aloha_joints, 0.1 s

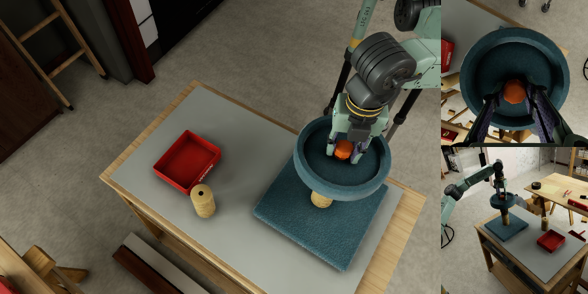R joints -25 110 74 68 76 112 120, 787 -113 305, 0 0 -100, -19 98 0, 37. Torso joints 576. Camera 1209 -169 922, -46 -26 -85, -38 92 -8
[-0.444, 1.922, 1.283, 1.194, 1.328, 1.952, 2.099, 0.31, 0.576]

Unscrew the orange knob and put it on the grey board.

[-0.450, 1.946, 1.315, 1.193, 1.296, 1.930, 1.634, 0.01, 0.576]
